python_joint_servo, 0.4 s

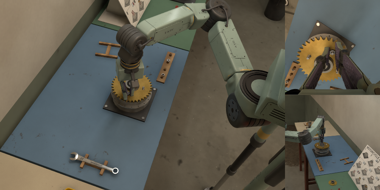R joints 55 102 -75 121 -72 96 -62, 617 54 105, 0 0 -100, 76 65 0, 13. Torso joints 619. Base. Camera 337 621 903, 23 -57 -79, -89 -46 8
arm.servo_j([0.957, 1.784, -1.314, 2.107, -1.251, 1.674, -1.086])
arm.gripper.move(0.013)
torso.move(0.619)
base.move(0.000, 0.000, 0.000)

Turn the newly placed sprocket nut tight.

arm.servo_j([0.970, 1.884, -1.369, 2.095, -1.195, 1.584, -0.447])
arm.gripper.move(0.023)
torso.move(0.618)
